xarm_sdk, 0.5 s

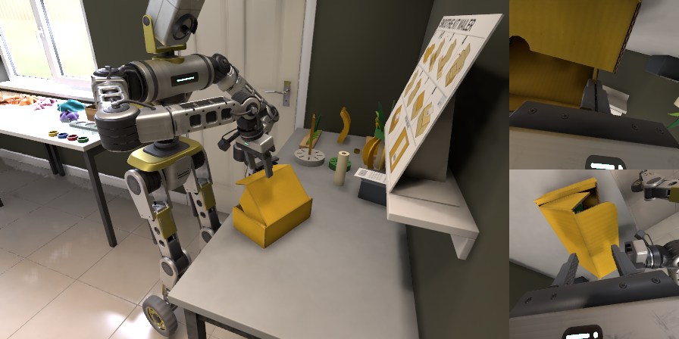R 447 -44 1011, 6 29 -96, -98 21 0, 61. L 464 76 932, 98 -15 -13, 15 99 -5, 2. Base. Camera 855 -672 1407, -50 73 -47, 82 57 2
right.set_servo_cartesian([446.8, -44.4, 1011.3, -179.8, 17.0, -102.2])
right.set_gripper_position(473)
left.set_servo_cartesian([464.2, 76.5, 931.9, -160.6, 82.0, -169.3])
left.set_gripper_position(14)
base.move(0.0, 0.0, 0.0)

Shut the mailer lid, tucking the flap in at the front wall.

right.set_servo_cartesian([449.1, -23.5, 982.7, -179.9, 15.2, -101.1])
left.set_servo_cartesian([464.9, 77.2, 931.1, -161.5, 81.3, -170.2])
left.set_gripper_position(138)
